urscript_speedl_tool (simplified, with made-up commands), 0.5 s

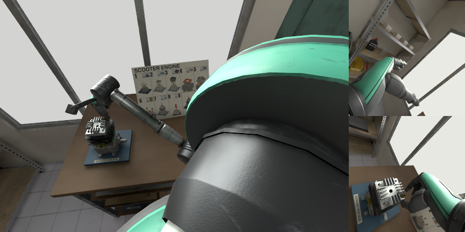R -293 446 406, -3 100 3, -75 -4 66, 14, tips 13 26 124, 15 68 126, 6 43 70, -10 41 62, -21 39 57. L -552 124 -160, -6 10 99, 99 14 5, 96, tips 15 12 123, 21 -106 124, 4 -106 125, -13 -107 122, -28 -104 102. Base. Head -54 48. Camera 644, 0 74 67, 100 0 0

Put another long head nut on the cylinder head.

right: speedl(in_tool([0.001, 0.001, -0.040, 0.00, 0.00, 0.00]), a=5)
right: rq_move(231)
right: set_thumb([-0.001, 0.008, 0.001])
right: set_index([0.000, -0.006, 0.000])
right: set_middle([0.000, 0.000, 0.002])
right: set_ring([0.000, 0.000, 0.002])
right: set_little([-0.001, 0.000, 0.003])
left: speedl(in_tool([0.000, 0.000, 0.000, 0.00, 0.00, 0.00]), a=5)
left: rq_move(0)
left: set_thumb([0.000, 0.000, 0.000])
left: set_index([0.000, 0.000, 0.000])
left: set_middle([0.000, 0.000, 0.000])
left: set_ring([0.000, 0.000, 0.000])
left: set_little([0.000, 0.000, 0.000])
set_base([0.000, 0.000, 0.000])
set_head([0.00, 0.00])
